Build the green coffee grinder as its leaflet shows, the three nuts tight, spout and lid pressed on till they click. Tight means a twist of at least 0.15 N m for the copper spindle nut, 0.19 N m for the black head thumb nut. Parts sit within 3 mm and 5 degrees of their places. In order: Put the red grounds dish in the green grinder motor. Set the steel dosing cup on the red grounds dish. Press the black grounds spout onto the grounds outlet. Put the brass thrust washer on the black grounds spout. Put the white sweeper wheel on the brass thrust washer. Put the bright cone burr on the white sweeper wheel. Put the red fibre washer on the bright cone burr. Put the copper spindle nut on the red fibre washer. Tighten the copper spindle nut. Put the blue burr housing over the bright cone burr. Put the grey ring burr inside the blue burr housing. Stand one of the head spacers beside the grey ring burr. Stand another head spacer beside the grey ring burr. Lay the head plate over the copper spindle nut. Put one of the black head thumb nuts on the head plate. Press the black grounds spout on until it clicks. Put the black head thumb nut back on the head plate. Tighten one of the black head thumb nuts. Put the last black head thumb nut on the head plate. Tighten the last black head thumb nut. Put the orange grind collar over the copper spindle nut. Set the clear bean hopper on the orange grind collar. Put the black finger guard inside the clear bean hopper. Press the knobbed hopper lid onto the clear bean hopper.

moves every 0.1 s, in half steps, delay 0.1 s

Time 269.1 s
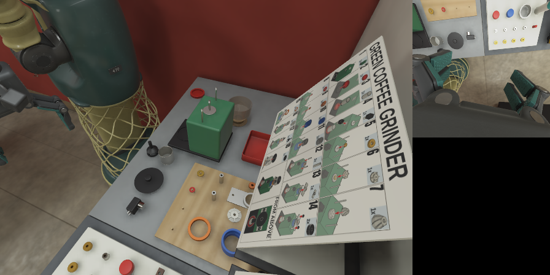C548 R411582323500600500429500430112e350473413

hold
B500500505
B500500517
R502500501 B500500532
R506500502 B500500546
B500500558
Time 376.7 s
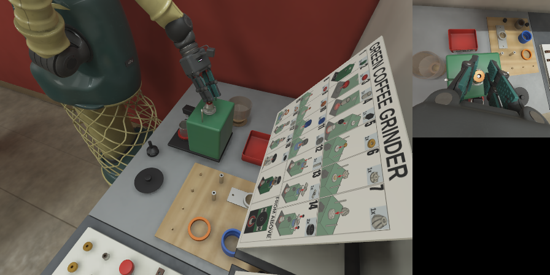C548 R499618404541582461431500427022e398479407

hold
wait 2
R499500502500500500514
R497500500500500500509
hold
hold
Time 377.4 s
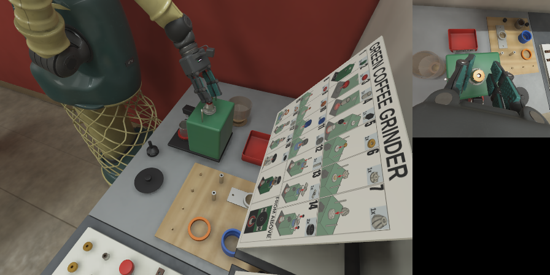C548 R498618404541582461431500427031e398479408

hold
hold
R502498501500500503500
R500496500505500507500
R499498502510500510500
R499502502514500514500
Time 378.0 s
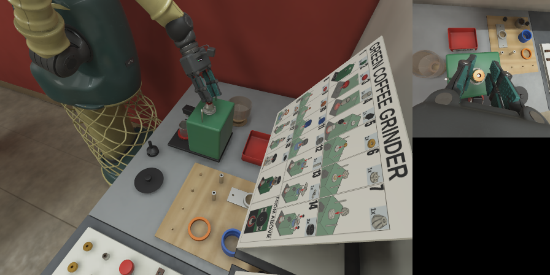C548 R498617405539585463431500427031e397480403

R500504500518500519500
R500506500522500523500
R499508502524500524500
R497506500522500523500
R497506503522500523500e509554415
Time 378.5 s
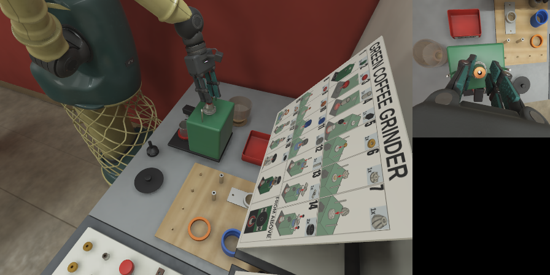C548 R498619405521596480431500427031e397491379

R497506503521500522500
R499506502519500521500
R499504502515500517500
R500502503511500512500
R499502502508500509500
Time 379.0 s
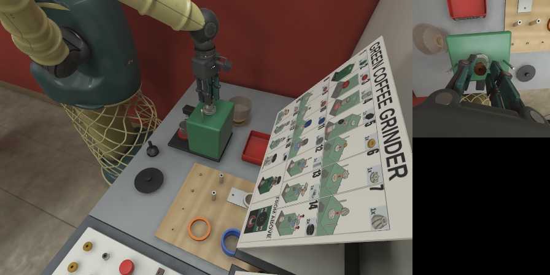C548 R497620405503600497431500427031e400502365

R500502500
R500502500502500501500
R500500503
hold
hold
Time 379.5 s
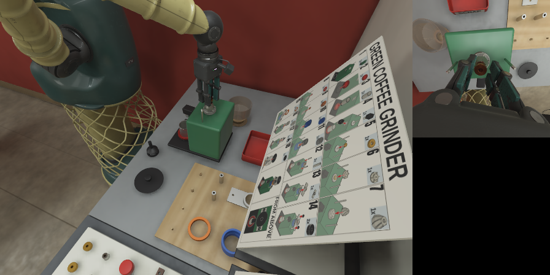C548 R497620405500600500431500427031e401503364

R500500500500454500500e499526469
R500500500500410500500
R500502497500394500500e499556440
R500500500500394500500
R500500503500394500500e502554450
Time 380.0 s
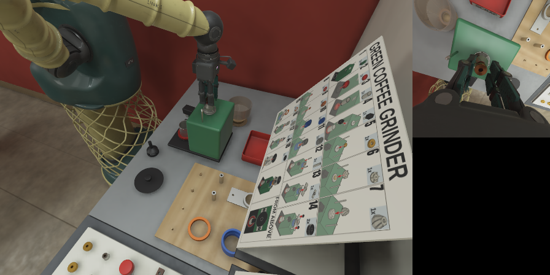C548 R497620405500600500488500401031e401514352

R500500503500394500500
R500500500500394500500e503548461
R500500500498394499500
R499500502498394499500e503546467
R499500502500394500500
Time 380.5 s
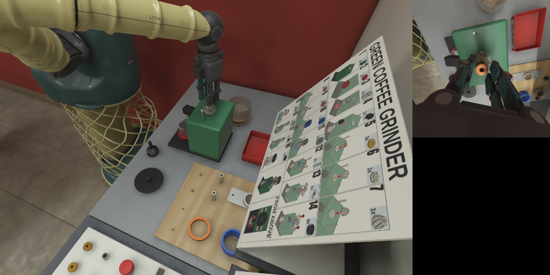C548 R497620405500600500578500437031e401526342

R500502500500394500500e506542474
R500500500500394500500
R500500503500394500500e505540478
R500500503500394500500
R500502500500394500500e507536482
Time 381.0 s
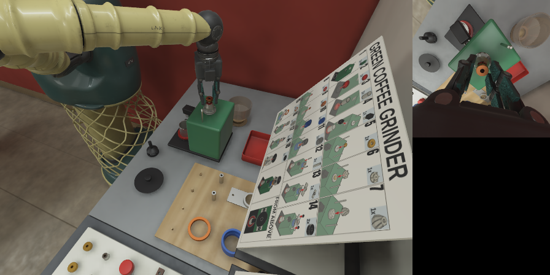C548 R497620405500600500595500532031e402537336

R500500500500392500500
R500500500498392499500e505536484
R499500502498394499500
R500500500500396500500
R502498501500402500500e506528489
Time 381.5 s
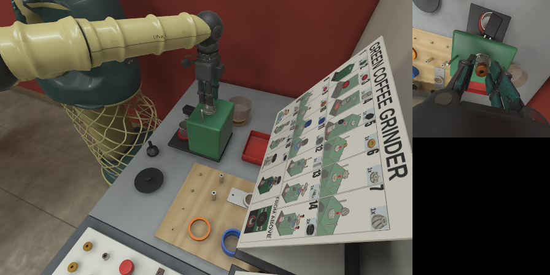C548 R497620405500600500523500597031e403545332

R500500503500438500500
R500502500500478500500
hold
R499498502500500500469
hold
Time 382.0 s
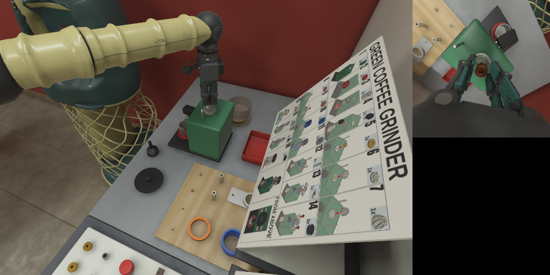C548 R497620405500600500485500599031e404548331

hold
hold
R502500501500504500500
R502500501500538500500
R502500501500578500500e498480509
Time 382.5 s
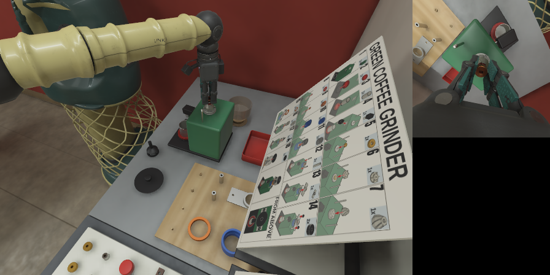C548 R497620405500600500490500599022e404547331

R502500501500598500500
R500500500500602500500e496472512
R501500498500602500500
R501500498500602500500e496470515
R501500498500602500500
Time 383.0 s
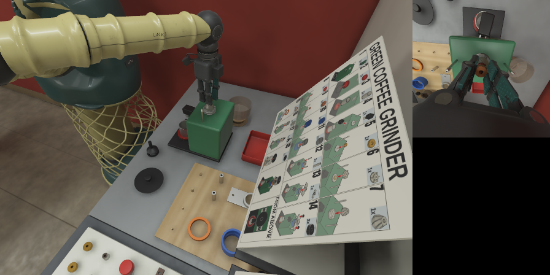C548 R497620406500600500572500569022e403539335

R500500497500602500500e494472513
R500500497500602500500
R498500496500602500500
R498500496500602500500e494464521
R497500495499602502500
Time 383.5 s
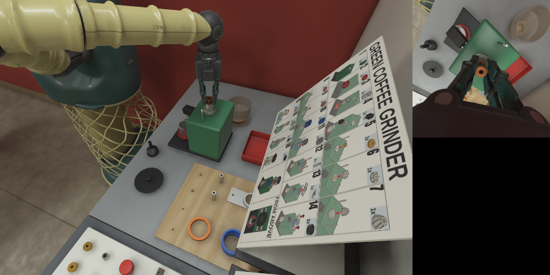C548 R498620406501600501598500482022e402530340

R497500495499602502500e497462526
R495500496499602502500
R495500496499602502500e498458532
R493500497500602503500
R493500497500602503500e497454539
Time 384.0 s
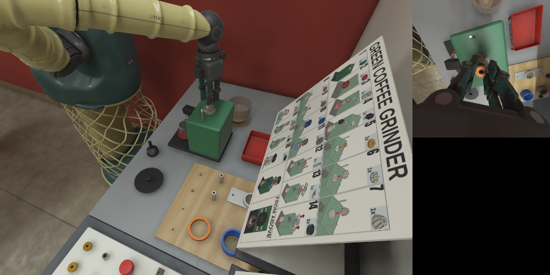C548 R498620406501600501542500409022e401519347

R493500499499604504500e501452544
R493500499499602504500
R493500499500602503500e501450550
R492500501500602503500
R492500501500602503500e502450558
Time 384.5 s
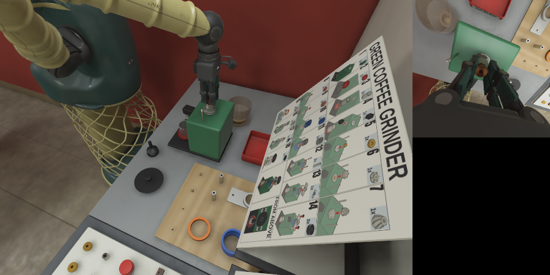C548 R498620405501600500450501414022e401506360

R493500502500602503500
R493500502502602501500e505452568
R495500503502602501500
R495500503502602501500e507454577
R495500503500600503500
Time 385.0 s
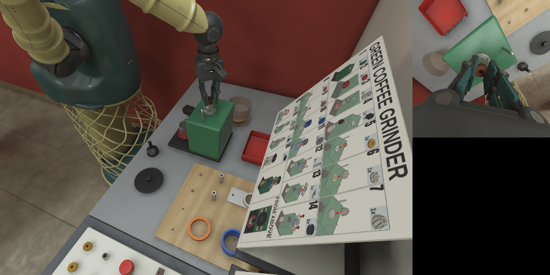C548 R498621405501600500400501491022e402493379

R496500505500602503500e512460587
R496500505500602500500
R498500506500598500500e516468589
R499498504500564503500
R499498504500524503500
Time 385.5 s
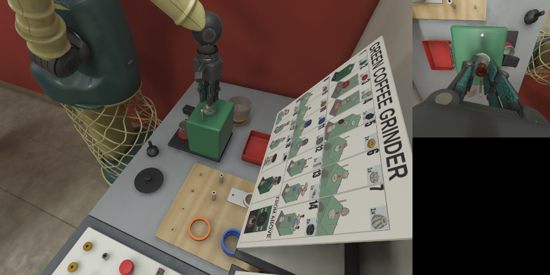C548 R497621405501600500431501573022e406485400

hold
hold
R499498502500500500500
hold
hold
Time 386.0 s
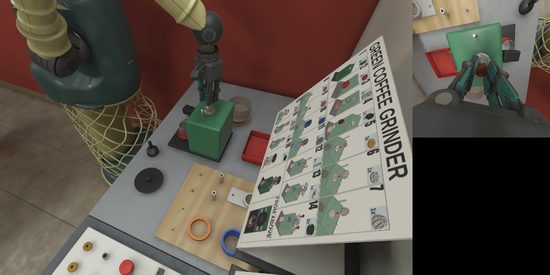C548 R497621405500600499435500576022e406484401

hold
R500498503500500500514
R500498503500500500509
hold
R500500503
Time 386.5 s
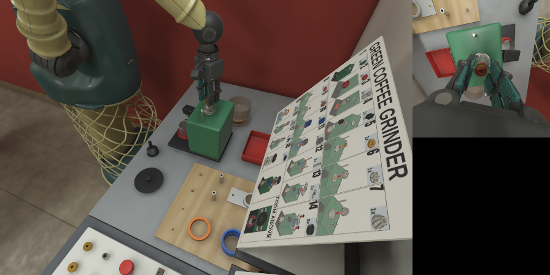C548 R497620405500600499435500576031e406484401

R502500501500488500500
R500500500500450500500e492516450
R500500500500416500500
R497502497502402501500e486536409
R500500500500400500500e487542408
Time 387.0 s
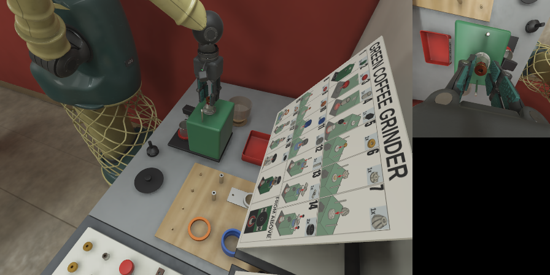C548 R497621405500600500405500531031e404489387

R502500501500400500500
R499500502500400500500e493546420
R499502502500400500500
R500500500500400500500e496550428
R500500500500400500500
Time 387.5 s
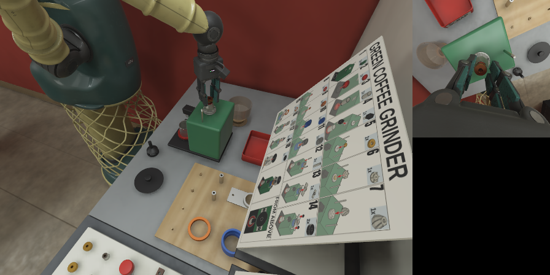C548 R497620405500600500420500440031e401502365

R500500500500400500500e498552439
R499500502500400500500e499554443
R499500502500402500500
R502502501500402500500e503548454
R500500503500400500500
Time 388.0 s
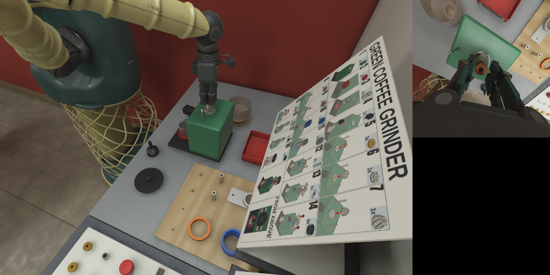C548 R497620405500600500502500400031e401515351

R500500500500400500500e501548460
R500500500498400499500
R499502502500400500500e502544468
R500500503500398500500
R502500501500400500500e504542473
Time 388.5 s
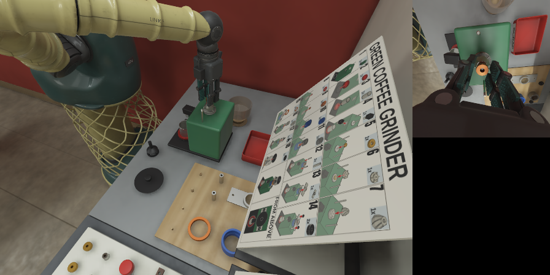C548 R497621405500600500583500444031e401527342

R500500500500400500500
R500502500500400500500e503536477
R499500502500400500500
R499500502498400499500e503536480
R500500503498400499500
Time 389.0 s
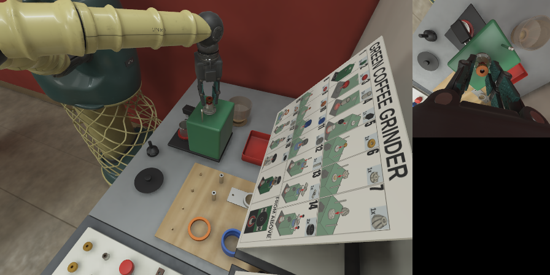C548 R497620405500600500594500535031e402537336

R500502500500400500500e505534484
R500500500500400500500
R499500502500400500500e503530487
R500500503500400500500
R502500501500400500500e504528488
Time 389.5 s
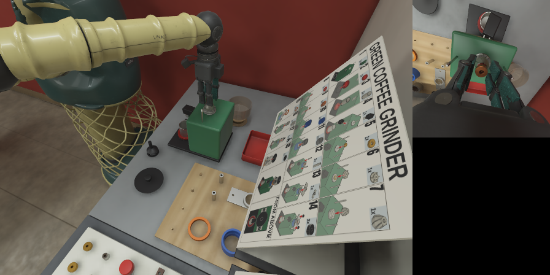C548 R497621405500600500526500597031e404545332

R500500500500412500500
R499500502500450500500
R499500502500484500500
hold
R500498500500502500469
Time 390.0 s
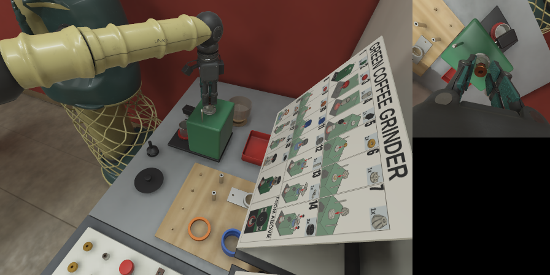C548 R497621406500600500484500599031e404548331

hold
hold
R499500502
R496500502500512500500
R496500502500550500500e499492504
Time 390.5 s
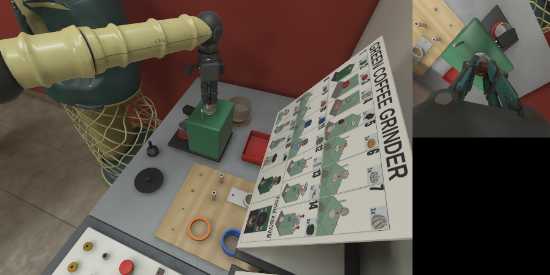C548 R498621405501600500488500599020e404548331

R497500500499586502500
R497500500500600503500e498476512
R497500500502602501500
R497500500500602500500e497472513
R497500500499602502500
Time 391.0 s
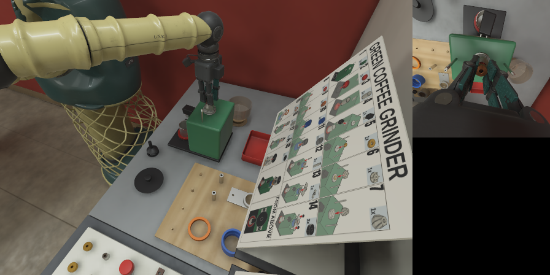C548 R498621406501600500569499572020e403541334

R497500500500602503500e497470516
R497500500502602501500
R497500500500602500500e496468517
R497500500499602502500
R497500500499602502500e498464522
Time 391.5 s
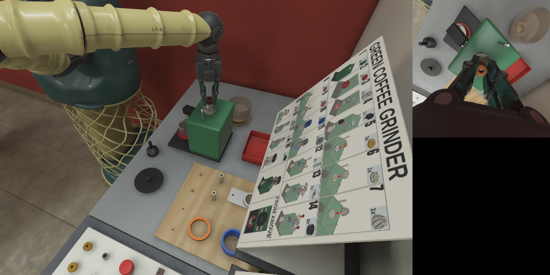C548 R498621406501600500599499486020e402532338

R496500499500602503500
R496500499500602503500e497460526
R497500500499602502500
R497500500499602502500e498458532
R497500500500602503500
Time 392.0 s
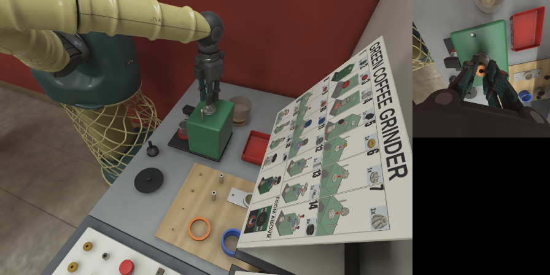C548 R498621405501600500546500411020e401522345

R496500499502604501500e497456536
R497500500499602502500
R497500500500602503500e501452544
R497500500502602501500e499454546
R497500500500602500500e500450551
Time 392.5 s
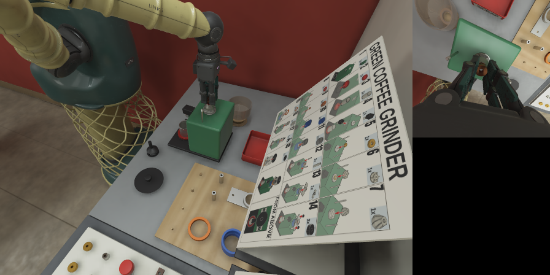C548 R498621405501600500454501411020e401509357

R497500500499604502500
R497498500502602501500e503450564
R497498500502602501500e503452567
R497498500500602500500e505452573
R497498500499602502500
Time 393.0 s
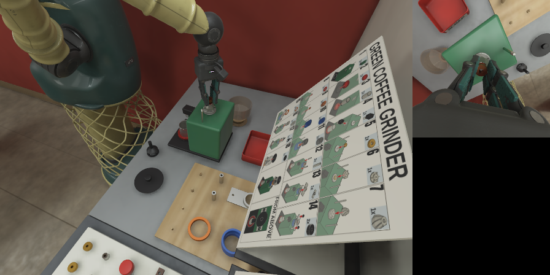C548 R498621405501600500401501487020e402496374

R497498500499602502500e511456583
R497498500499602502500
R497498500500602500500e513462592
R499498502499590502500
R499498502499552502500
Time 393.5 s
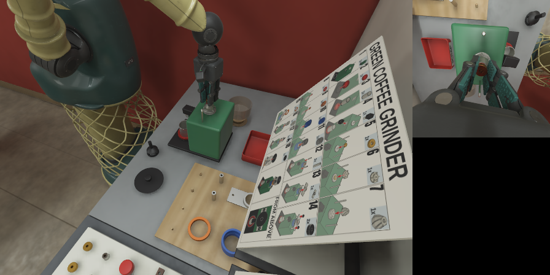C548 R497621405501600500429500571020e406486396

hold
R497498500
hold
R497498500500500500514
R499498502500500500512
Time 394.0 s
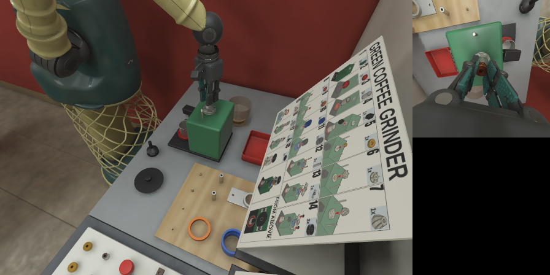C548 R497621405501600500435500576025e406485399

hold
hold
R500500500500488500500e498506483
R500500500500450500500
R498500499500416500500e490530420
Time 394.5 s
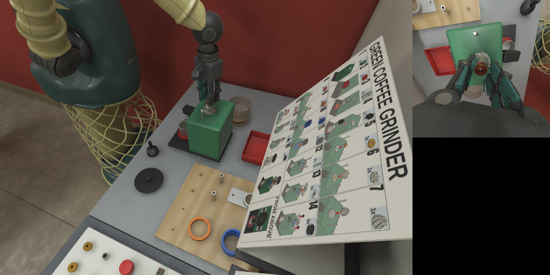C548 R497621406501600500423500564032e405486394

R498502499499402502500
R500500500500400500500e489544412
R500500503500400500500
R500500500500400500500e493548420
R500500500500400500500e496552422
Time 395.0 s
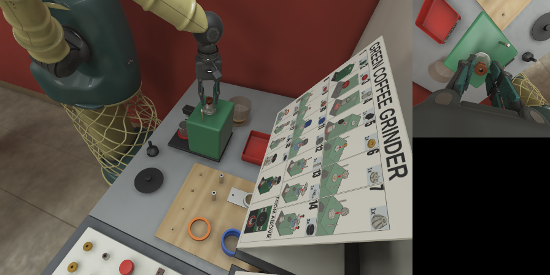C548 R497621405500600500403500474032e402498371

R500500500500400500500e495552429
R499500502500402500500e496552438
R499500502500402500500
R500500500500400500500e501550447
R502500501500400500500e503550448
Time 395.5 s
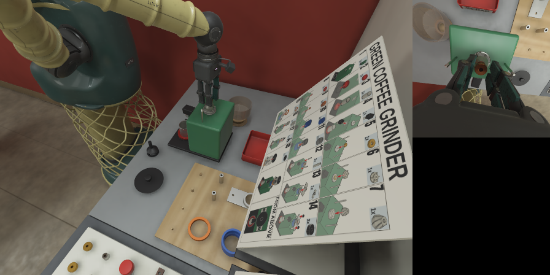C548 R497621405500600500464500407032e401511355

R500502500500400500500e503550454
R499502502498400499500
R499500502498400499500e502546466
R499498502500400500500
R500502500500400500500e505544468
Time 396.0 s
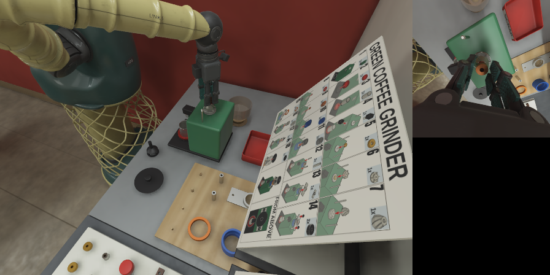C548 R497621405500600500556500417032e401524344

R502500501500400500500
R500500503500400500500e504540475
R499500502500400500500
R500500500500400500500e505538478
R500500500500400500500
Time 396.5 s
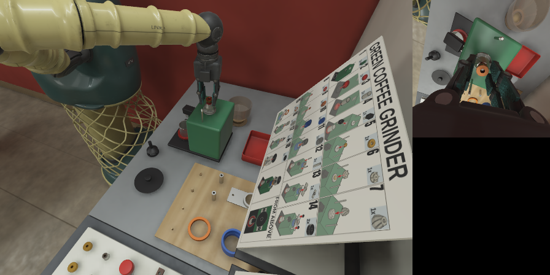C548 R497621405500600500600500497032e402534337

R499502502500400500500e504534483
R499500502498400499500
R502500501498400499500e504530485
R499500502500400500500
R500500500500400500500e504532485
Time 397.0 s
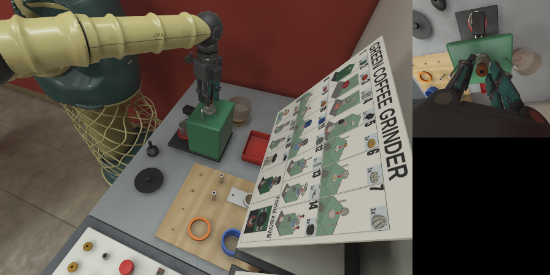C548 R497621405500600500560500580032e403543333

R500500500500400500500
R500500503500400500500e506528489
R500500503500412500500
R500500500500450500500
R500500500500484500500
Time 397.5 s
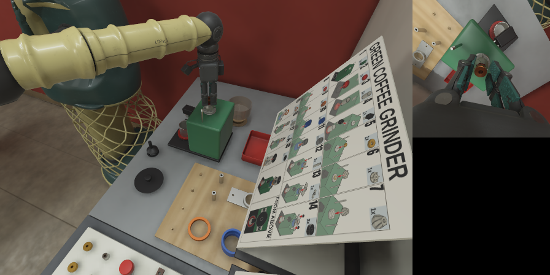C548 R497621405500600500486500599032e404549330

hold
R500500503500500500468
hold
R500498500
hold
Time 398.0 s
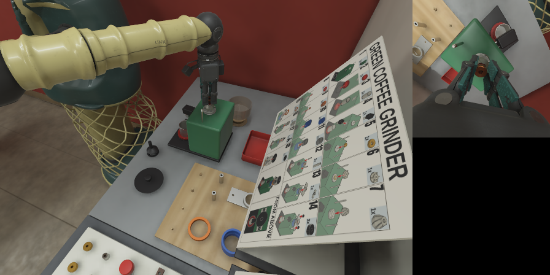C548 R498621405500600500484500599021e404549330

R497498500500514500500
R496498502500552500500e499490504
R496498502499586502500
R497498500499598502500e497476510
R497498500500602500500
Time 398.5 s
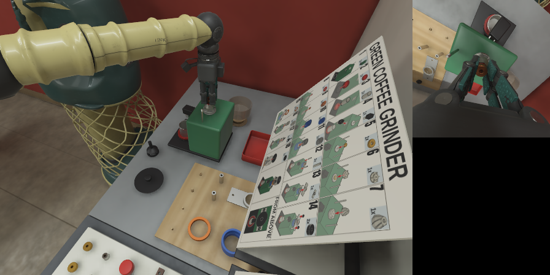C548 R498621405501600500537500593020e404545332

R497498500502602501500e496472512
R497498500500602503500
R496498499499602502500e496470515
R496498499500604500500
R496498499500602500500e496468517
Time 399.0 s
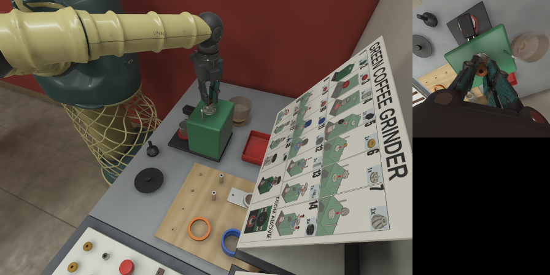C548 R498621406501600500597499523020e402537336

R496498499499602502500
R496498499500602503500e498464522
R496498499500602503500
R496498499500602503500e497462526
R496498499499602502500
